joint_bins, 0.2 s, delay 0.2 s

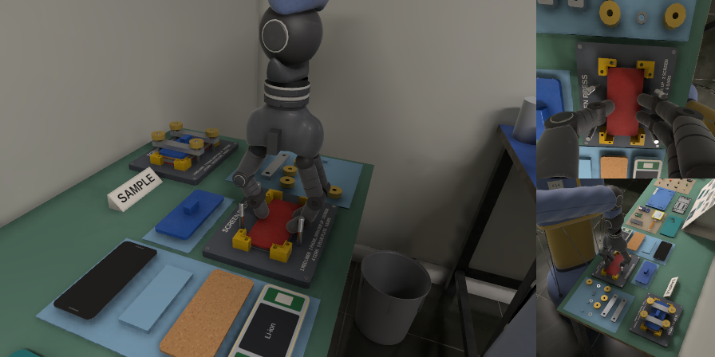R joints 110 9 -106 127 -68 8 -12, 492 95 839, 0 0 -100, -77 -64 0, 36, tips 0 -30 176, 15 29 178, -15 29 178. Torso joints 562. Camera 114 341 1157, 75 -44 -50, -49 -87 4

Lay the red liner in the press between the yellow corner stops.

128 128 128 128 128 128 128 35 128 120 130 128 134 130 128 134 130 128
